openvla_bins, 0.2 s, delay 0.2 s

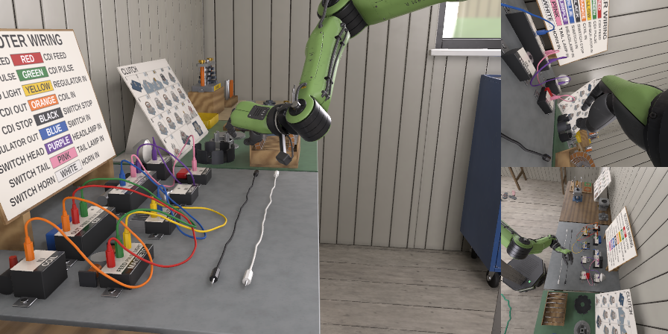R -22 -68 1067, -18 33 93, -86 -50 1, 9, tips 15 30 124, 16 64 126, 6 43 74, -10 40 66. Base. Camera 358, 0 -96 -28

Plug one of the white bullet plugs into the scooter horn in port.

147 138 149 136 132 106 23 128 128 128 128 128 128 128 128 128 128 128 128 128 128 128
